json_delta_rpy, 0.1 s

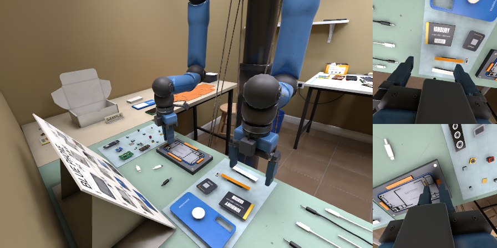R 440 -84 852, 0 0 -100, -22 -97 0, 22. L 451 282 902, 0 0 -100, 0 -100 0, 94. Base. Camera 834 442 1252, -61 -64 -46, -70 71 -6

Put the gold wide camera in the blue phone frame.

{"right": {"position": {"x": 5.1, "y": -24.5, "z": -1.7}, "rotation": {"roll": -0.2, "pitch": 0.0, "yaw": -2.2}}}
